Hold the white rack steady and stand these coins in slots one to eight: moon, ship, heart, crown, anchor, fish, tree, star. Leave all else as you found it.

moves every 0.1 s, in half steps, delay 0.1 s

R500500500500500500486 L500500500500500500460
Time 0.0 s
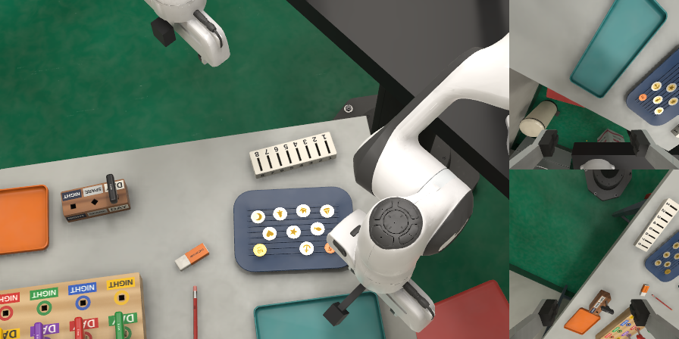C565 R458808452500600500566500425080e503719557 L534832348500600500434500575080e609721418

R504500495502502494500 L500500500500472500460
R510502490508508483500 L500500500500428500460
R515508481512510479500 L493500505504422498500
R521514473513510477500 L486502515511446496465
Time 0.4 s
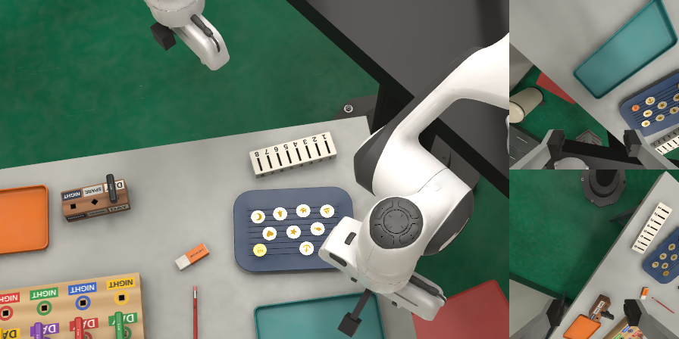C565 R459808450508600504563498422066e501719554 L534832348500600500412500548055e609721418

R526522467513510477500 L476504524515464494500
R528530464513510477500 L466506534518470494500
R530540462511510476500 L457508542518470496500
R530546462511510476500 L452514549517470498500
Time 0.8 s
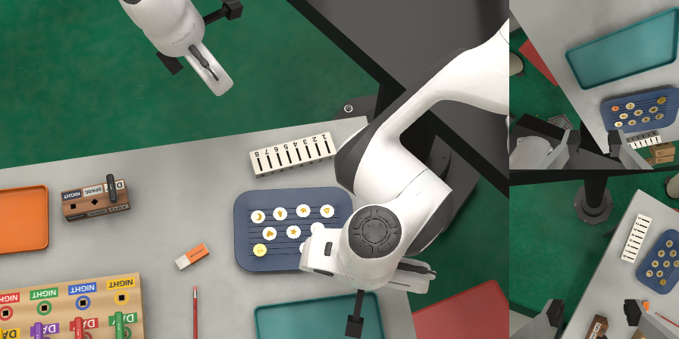C565 R465814443526596512556496417066e496723543 L527833354502599512402500519030e605722416

R530554462511510476500 L451518550517468498500
R529558459511512476500 L451520550518468499500
R529566459513512477500 L449524549517468501500
R530570462513510477500 L449526549516468502500
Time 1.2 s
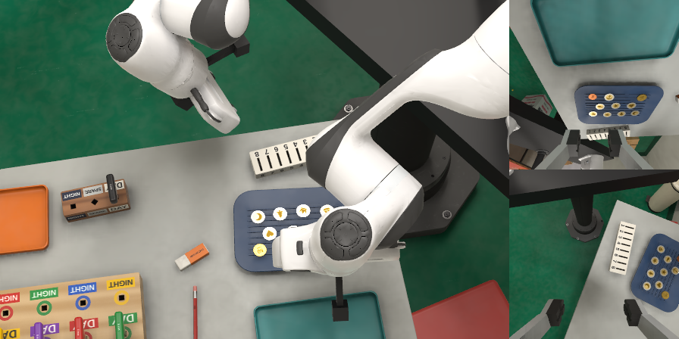C565 R472826434544588518547494412066e489731530 L516837365499597525400500493030e599725414

R528574464510510477500 L448528551518470504500
R527574465510512477500 L449530549516468505500
R526570467511512476500 L447534548515468507500
R522564472511510476500 L449536549517468508500
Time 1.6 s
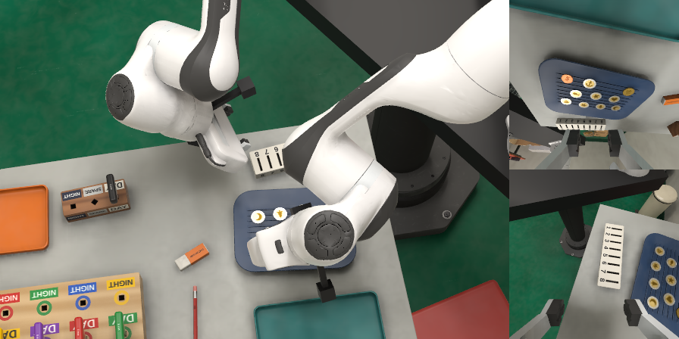C565 R478842426560577522539496408066e482743516 L504844377489593536405501468030e593728412

R517556475510510477500 L450538547517468508500
R515548481510512477500 L453538544514468508500
R511536486511512476500 L456534539514468511500
R509528489511512476500 L460532535513468513500
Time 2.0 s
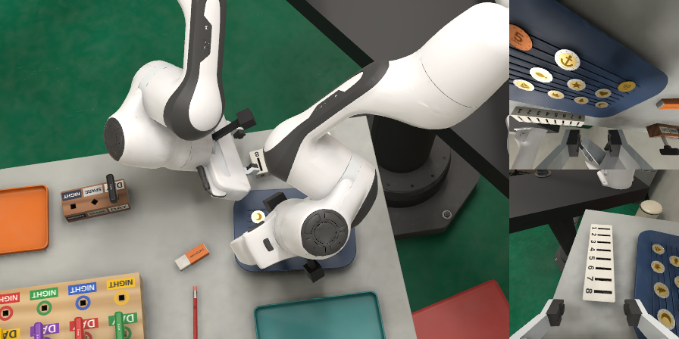C565 R482854421574563523531498405066e476757507 L493852387474587542416501445030e586732410

R505518491506508482500 L468528528511468511500
R500508497503504490500 L474524523511468511500
R500502500 L479518517512466514500
L485514513512468514500
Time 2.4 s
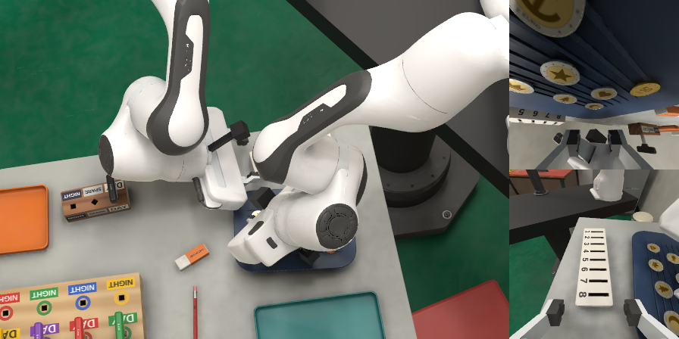C565 R483857420582553522526500403066e472766504 L486858393455580541433500426030e582736409

R503502500 L492508507507476511500
L496504502503488505500
R500500500 L498504499502496501500
L500504500
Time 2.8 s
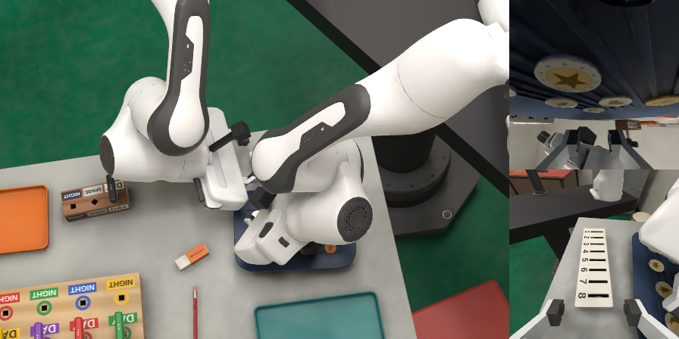C565 R484858420582553522526500403066e472766504 L484859394444575537445500416030e581737407

hold
hold
R500502500 L500502500
R500514500 L500514500
R500528500 L500524500
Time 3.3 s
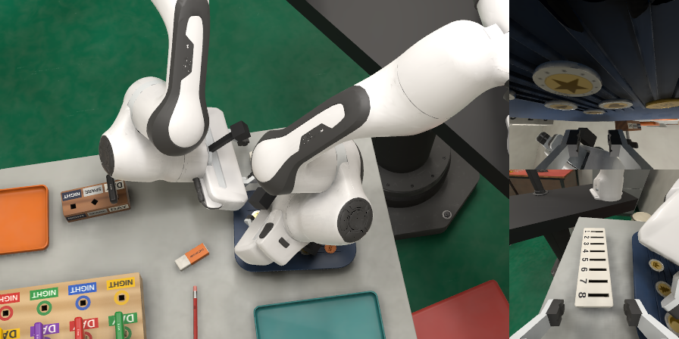C565 R483858420582553522526500403066e472766504 L484860394444575537445500416030e581737406

R500528500 L500524500
R500518500 L500514500
hold
hold
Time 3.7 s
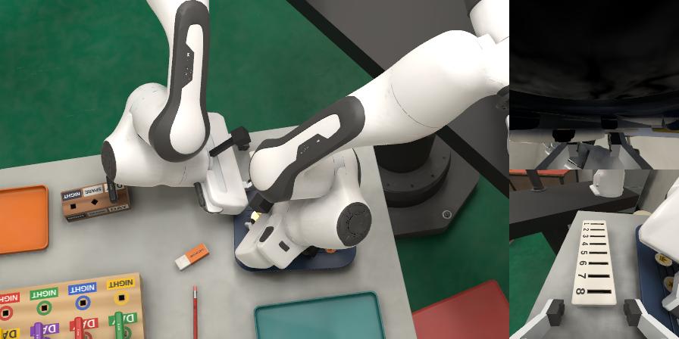C565 R483863420582553522526499403066e472769503 L484864394444575537445500416030e579740405

R500500500500500500476 L500502500500500500492
hold
hold
hold
L500502500500500500495
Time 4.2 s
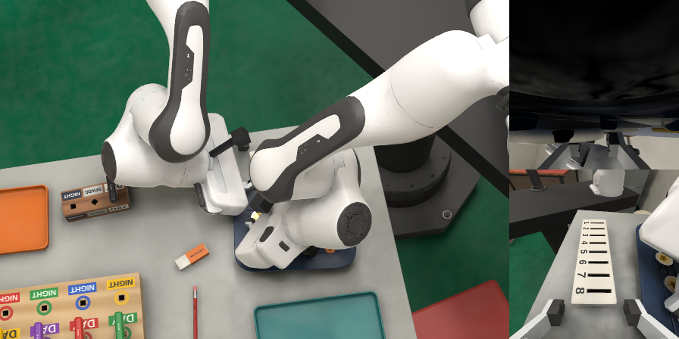C565 R483863420582553522526499403056e472769503 L484864394444575537445500416025e579740405

hold
L500502500500500500495
R500500500500500500492
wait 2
L508486496497504495500
R500502500 L516468492493510489500
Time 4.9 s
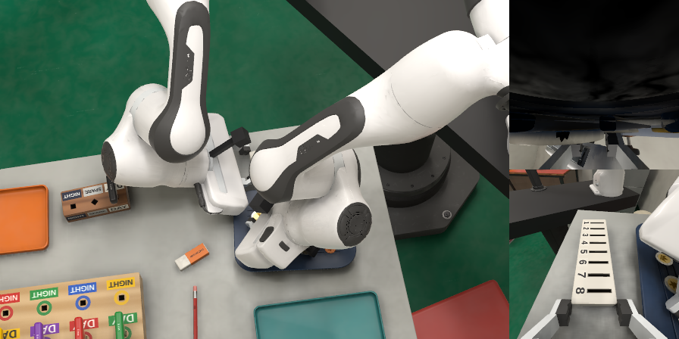C565 R483863420582553522526500403049e472769503 L485864394445575537445500417025e579740405

L522456494491518488500
L528458499488526486500
L532468507487532487500
L531480512487534487500
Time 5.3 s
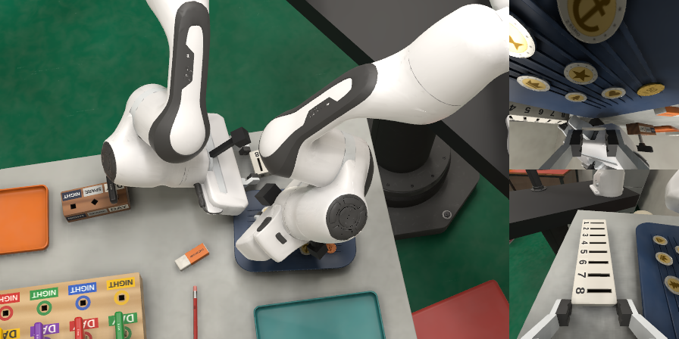C565 R483863420582553522526500403049e471770503 L490855394459583538432500427025e584734410

L532494515489534489500
L529498515487534490500
L529502518486534492500
L528502517488534493500
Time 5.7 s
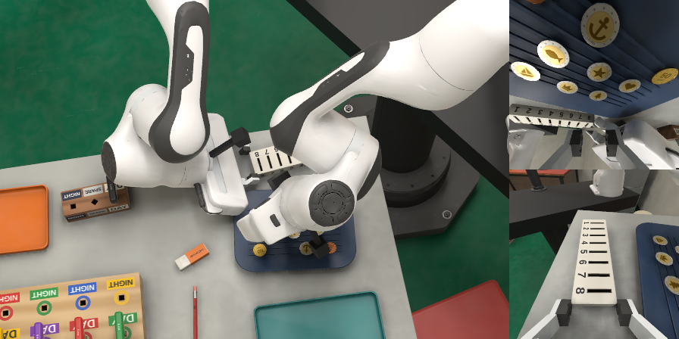C565 R483863420582553522526500403049e471770503 L497854397476589539415500448025e587730414

L526500515488534493500
L525500520487534495500
L524500521485534496500
L524502518485534496500
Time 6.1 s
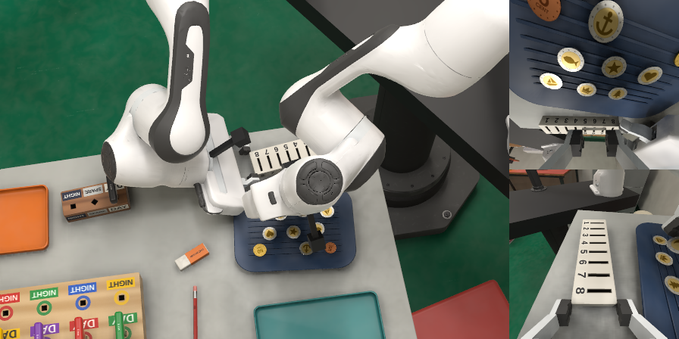C565 R483863420582553522526500403049e471770503 L503854401490594534404499473025e589728417

L522502520485534496500
L522500520484534498500
L521500522483534499500
L518502522484532500500
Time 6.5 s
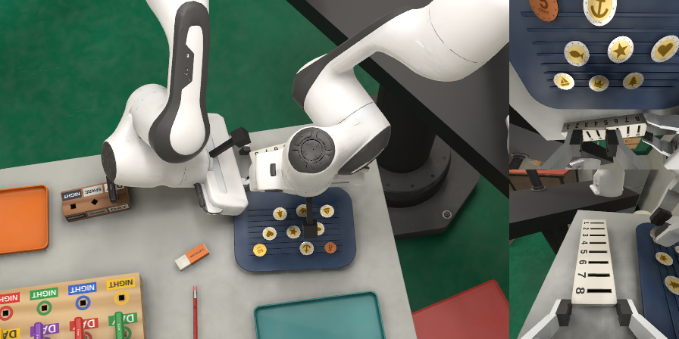C565 R483863420582553522526500403049e471770503 L508854406500597524400500500025e591726421

L516502522486532502500
L516502522486534502500
L514500524485534503500
L513500523483532505500
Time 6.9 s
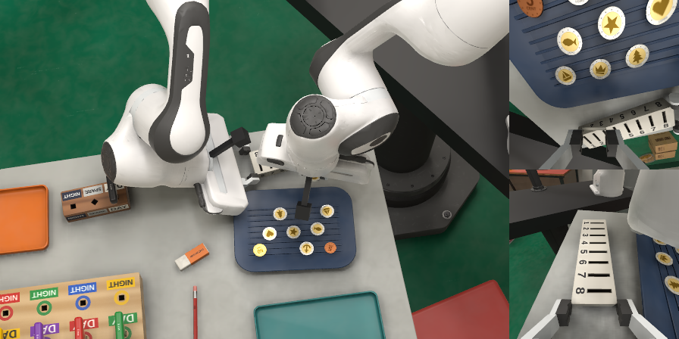C565 R483863420582553522526500403049e471770503 L512854411503599512403500526025e594725424

L513502523485534506500
L510502523487534507500
L510502523487532507500
L508500522487532507500
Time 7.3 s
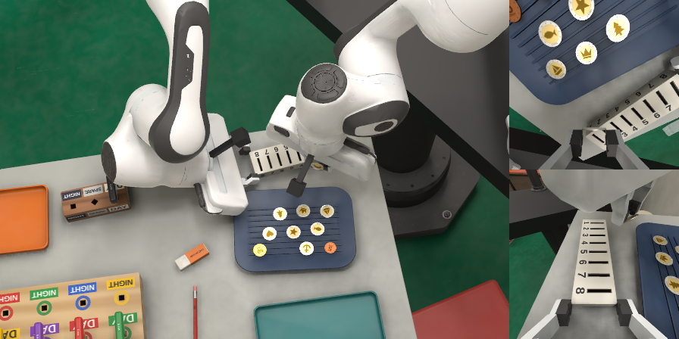C565 R483863420582553522526500403049e471770503 L514855416499600500414500550025e597723427

L508502522488534509500
L509502525490534510500
L508502522489532511500
L508502522490534513500
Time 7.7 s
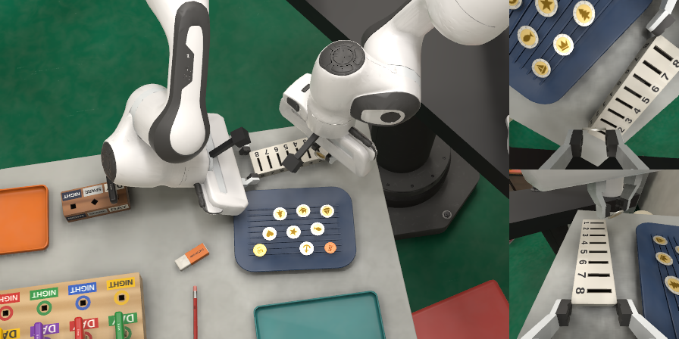C565 R483863420582553522526500403049e471770503 L516855421491599491430500571025e599722429

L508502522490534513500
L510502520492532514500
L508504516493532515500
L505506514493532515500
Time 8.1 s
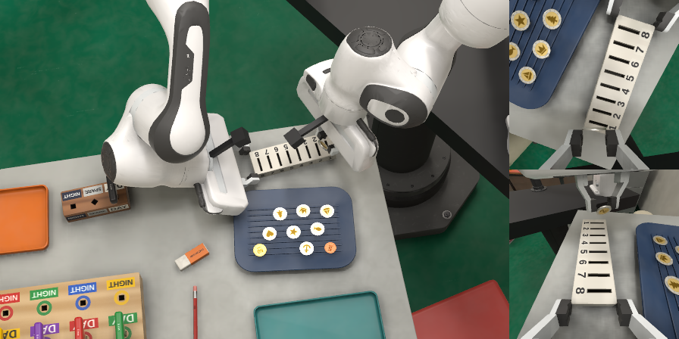C565 R483863420582553522526500403049e471770503 L518855426478597487451500587025e601722430

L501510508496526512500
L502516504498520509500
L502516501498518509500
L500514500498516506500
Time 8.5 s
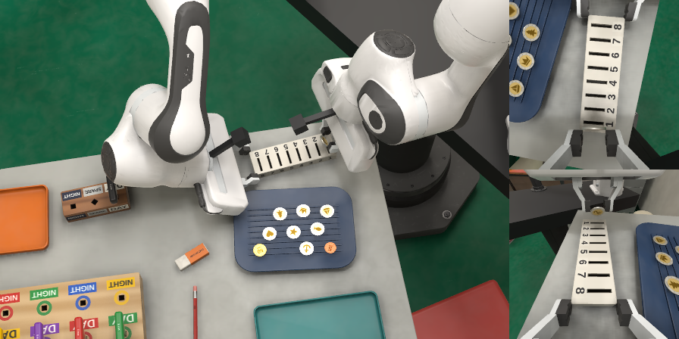C565 R483863420582553522526500403049e471770503 L519857428466593489468500595025e597723428

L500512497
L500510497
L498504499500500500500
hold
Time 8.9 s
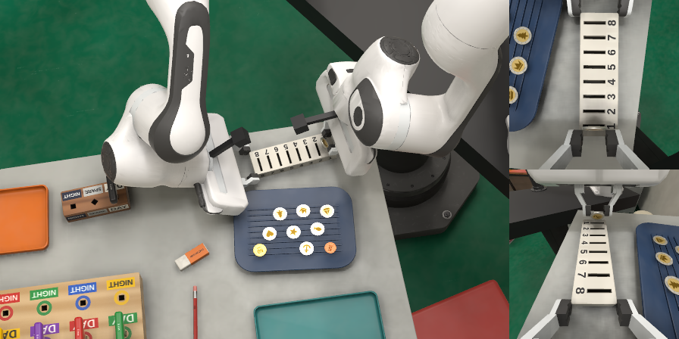C565 R483863420582553522526500403049e471770503 L519858428464593490474500596025e593725427

hold
L503502500499500502500e500500490
L503504500499500504500e501502483
L498502499499500507500e500502480
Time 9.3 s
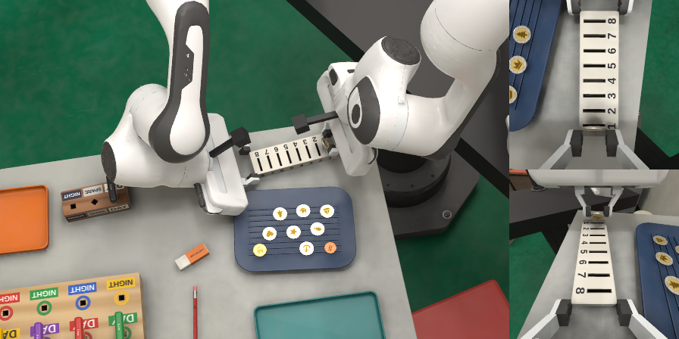C565 R483863420582553522526500403049e471770503 L519859428463592490474500596025e593725426

L500510500498502506500e500504467
L504514498498502503500e504506452
L498502499499500507500e516506444
L497496500499500507500e517506450
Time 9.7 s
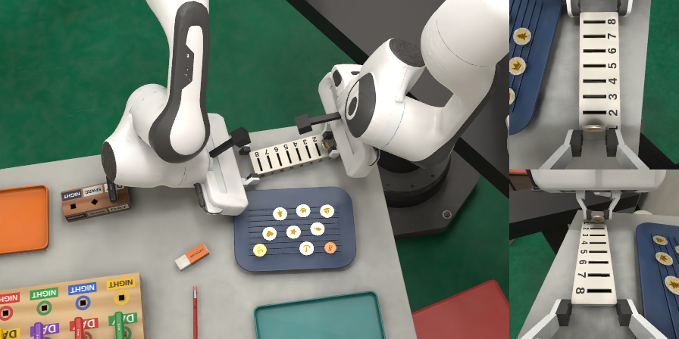C565 R483863420582553522526500403049e471770503 L519860427459590488474501597025e594726419

L497502500e510506465
L500506500502500501500e500506480
hold
hold
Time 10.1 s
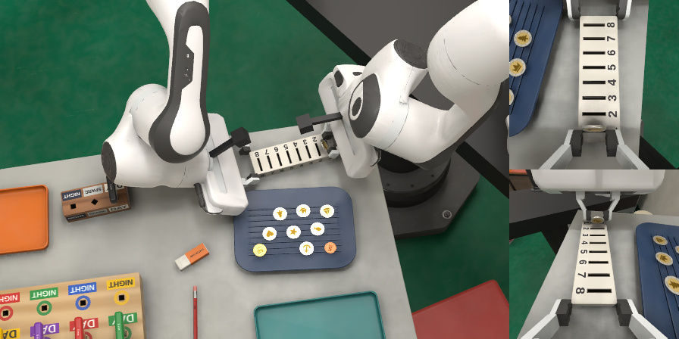C565 R483863420582553522526500403049e471770503 L519861428456589489474500597025e596727411

hold
L504500501501500493500
L508500503503500487500
L508500503505500484500
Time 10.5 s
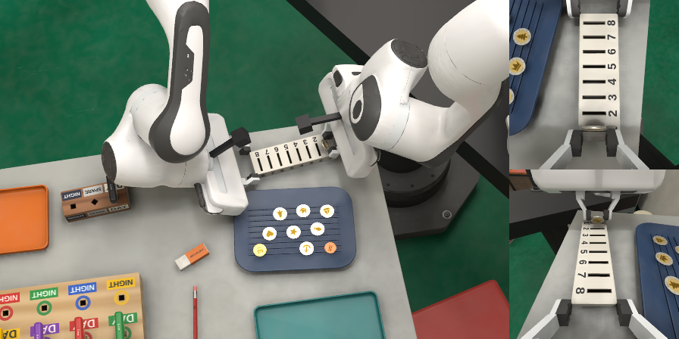C565 R483863420582553522526500403049e471770503 L519861428459591489474500597025e596727411

L506502502506500479500e505496507
L504504501506500477500e508498496
L504506501507498475500e511502483
L501504498507498472510
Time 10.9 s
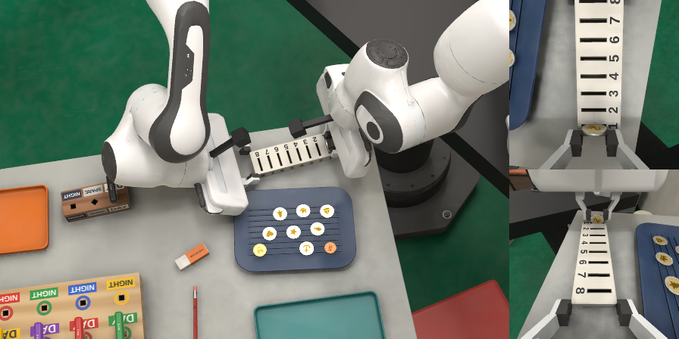C565 R483863420582553522526500403049e471770503 L520861428475597493475500597025e597726412

L502504501506500479506
L502502501503500492500
L500500500501500498500
L500500500
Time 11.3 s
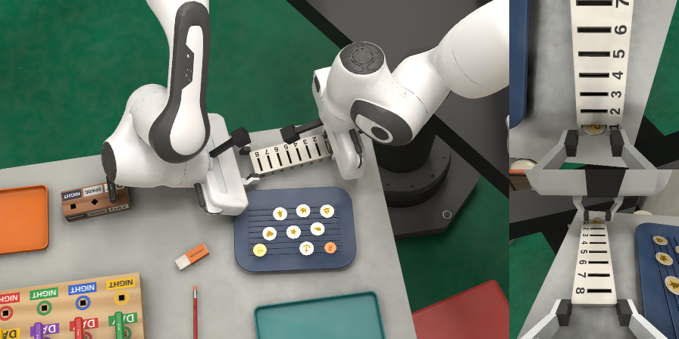C565 R483863420582553522526500403049e471770503 L521862428487599497474500597035e598727408

hold
hold
hold
L498482496503494487500
L498466493505490474500
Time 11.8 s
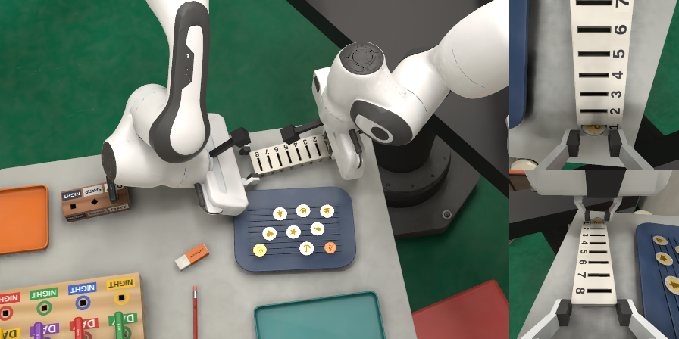C565 R483863420582553522526500403049e471770503 L521862428487599497474500597031e598727408

L500464484509488469500
L499474469512488469500
L499486453512488469500
L497494442512488469500
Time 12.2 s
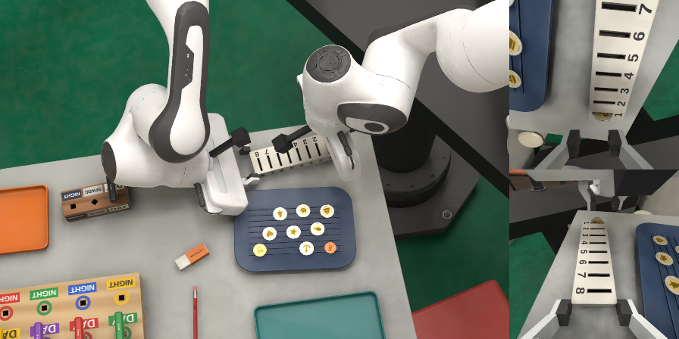C565 R483863420582553522526500403049e471770503 L520855424509600503466500594031e602727405

L497496436513488470500
L497498436513488470500
L495498438512490471500
L494500439512490471500
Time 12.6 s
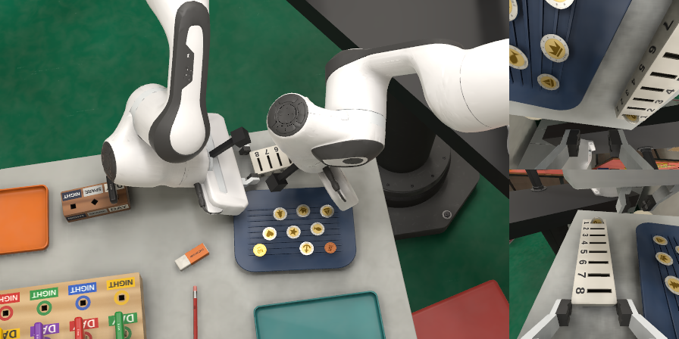C565 R483863420582553522526500403049e471770503 L520854411530594515458499591031e600734393

L496506446513488470500e471552452
L496516456515488471500
L498530470515488471500
L497538485514490473500
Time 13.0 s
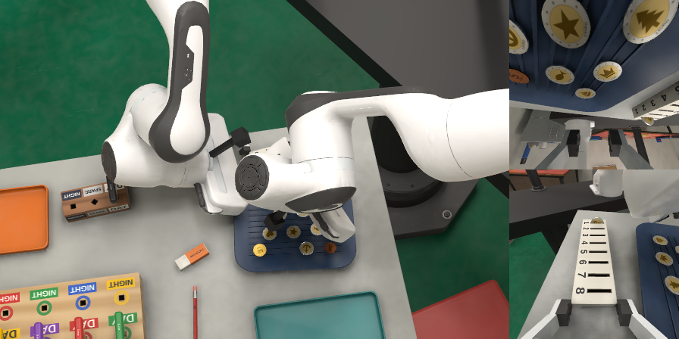C565 R483863420582553522526500403049e471769503 L519855399548583529450499586031e594745383

L499528494508494483500
L500512497
R502502501
hold
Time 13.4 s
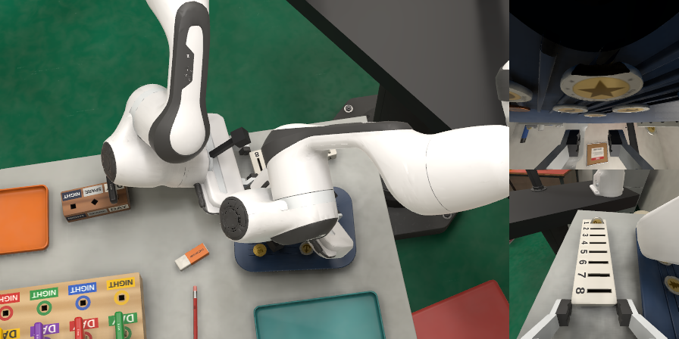C565 R483863420582553522526500403049e471770503 L519861397556574537445500584031e588753379

hold
hold
L501510498
L501518498
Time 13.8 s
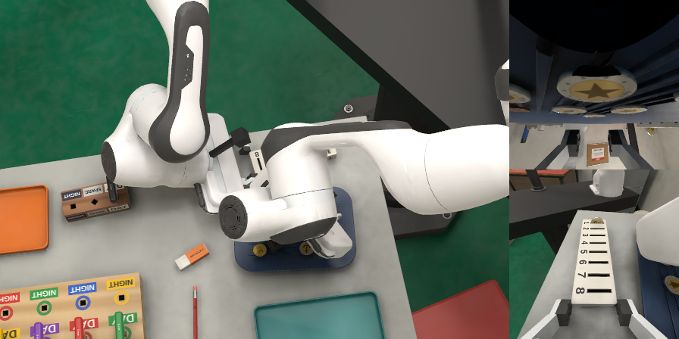C565 R483863420582553522526500403049e471770503 L519861397556574536445500584031e588753379

L501518498
L500510500
L500506500
L500502500
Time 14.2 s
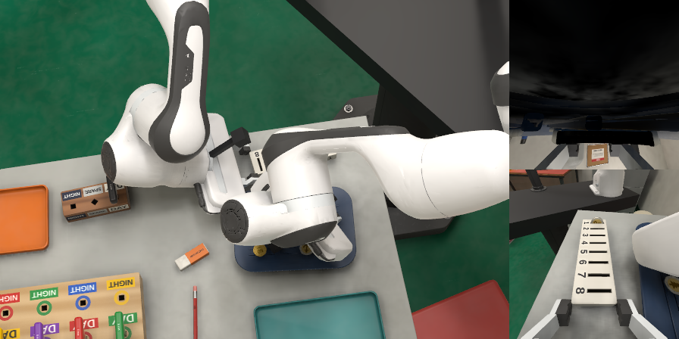C565 R483863420582553522526500403049e471770503 L519864396556574537445500584031e587755378

L500502500500500500492
hold
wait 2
L500502500500500500495
hold
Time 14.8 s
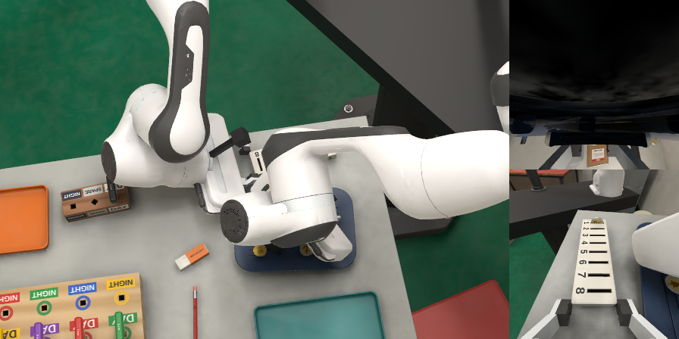C565 R483863420582553522526500403049e471770503 L519864396556574537445500584025e587755378

L500502500500500500495
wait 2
L502484501492504514500
L501468506483508528500e543440523
L498456516480510532500
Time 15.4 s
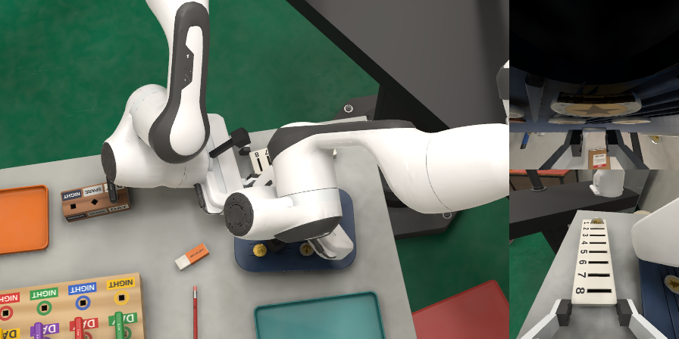C565 R483863420582553522526500403049e472769503 L519862397552579532447500585025e589753379

L497460526483510532500
L496470538484510530500
R500502500 L495486545485510532500
L493496548485510532500
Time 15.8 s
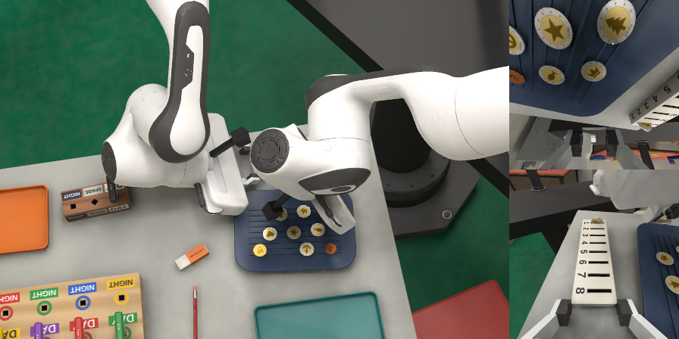C565 R483863420582553522526500403049e471770503 L518854403532593516454500589025e598738389

L493500548484510533500
L493502548487510533500e515470542
L494502546488510534500e511476541
L491504547488510534500e503476548
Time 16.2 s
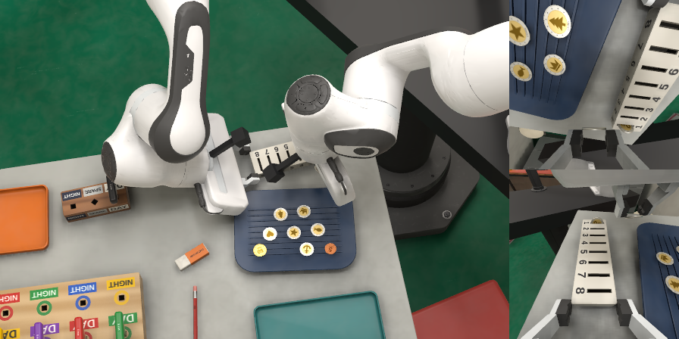C565 R483863420582553522526500403049e471770503 L517854414509600503462500592025e602729400

L490504548486510535500e495480555
L492504539487510536500
L494506531491510534500
L495510519493508528500
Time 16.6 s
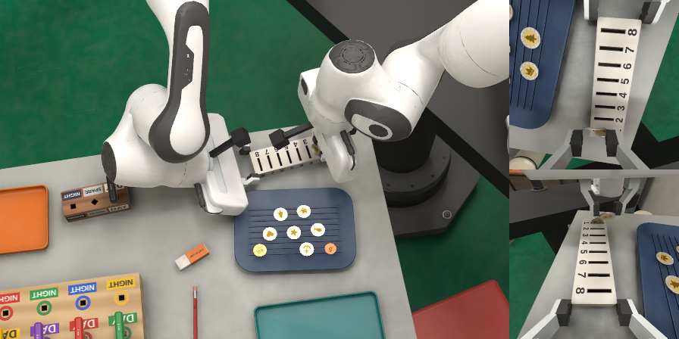C565 R483863420582553522526500403049e471770503 L515855424482598493469501595025e601725411

L497512510496506522500
L498514506495506519500
L499514504495506513500
L500510500498504506500e487506497
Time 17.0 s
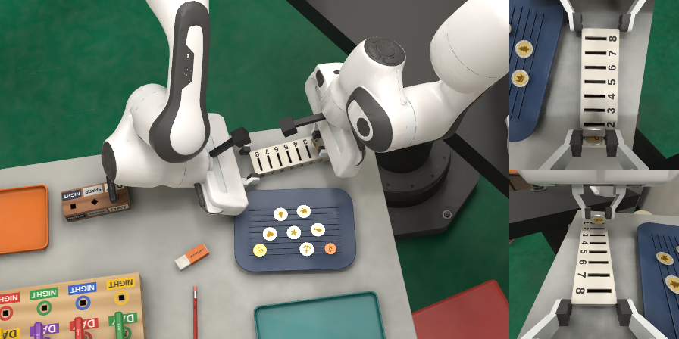C565 R483863420582553522526500403049e471770503 L514857426465593490473500596025e596726414

hold
L498502499
hold
hold
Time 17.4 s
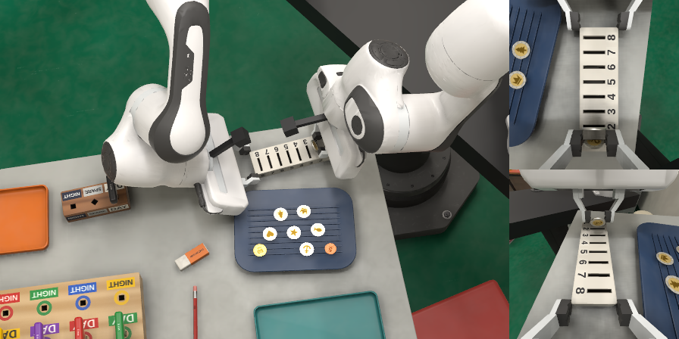C565 R483863420582553522526500403049e471770503 L514859426464593491474500597025e595727414

L500504500
L500508500
L501510498
L504510501
